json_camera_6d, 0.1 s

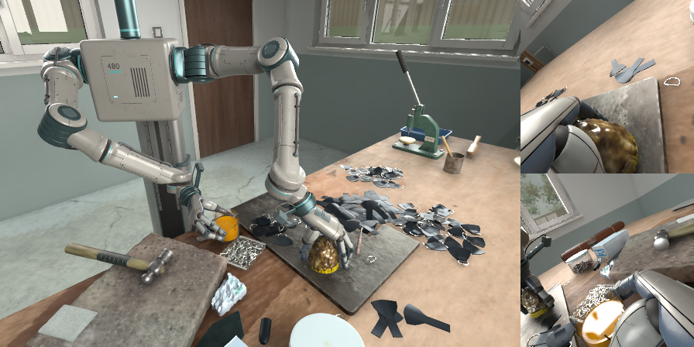R -93 143 834, 89 45 0, -21 41 -89, 77, tips 15 2 122, 24 95 122, 6 94 123, -9 31 78, -19 32 70. L 153 205 721, 0 90 43, -96 -11 25, 84, tips 14 1 122, 21 -98 121, 4 -99 123, -13 -98 119, -28 -97 101. Camera 527, -1 -90 -44
{"right": {"position": [-0.093, 0.143, 0.834], "rotation": [0.398, -0.793, -0.461, -0.207, 0.412, -0.888], "gripper": 0.077, "thumb": [0.015, 0.002, 0.122], "index": [0.024, 0.095, 0.122], "middle": [0.006, 0.094, 0.123], "ring": [-0.009, 0.031, 0.078], "little": [-0.019, 0.032, 0.070]}, "left": {"position": [0.153, 0.205, 0.721], "rotation": [-0.274, 0.411, -0.870, -0.962, -0.113, 0.249], "gripper": 0.084, "thumb": [0.014, 0.001, 0.122], "index": [0.021, -0.098, 0.121], "middle": [0.004, -0.099, 0.123], "ring": [-0.013, -0.098, 0.119], "little": [-0.028, -0.097, 0.101]}}

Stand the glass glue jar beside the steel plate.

{"right": {"position": [-0.093, 0.144, 0.834], "rotation": [0.398, -0.793, -0.461, -0.206, 0.412, -0.887], "gripper": 0.080, "thumb": [0.015, 0.000, 0.122], "index": [0.024, 0.095, 0.121], "middle": [0.006, 0.095, 0.123], "ring": [-0.009, 0.031, 0.078], "little": [-0.018, 0.032, 0.071]}, "left": {"position": [0.153, 0.209, 0.724], "rotation": [-0.273, 0.415, -0.868, -0.962, -0.106, 0.252], "gripper": 0.087, "thumb": [0.016, 0.004, 0.121], "index": [0.021, -0.097, 0.121], "middle": [0.004, -0.098, 0.123], "ring": [-0.013, -0.099, 0.119], "little": [-0.028, -0.097, 0.102]}}
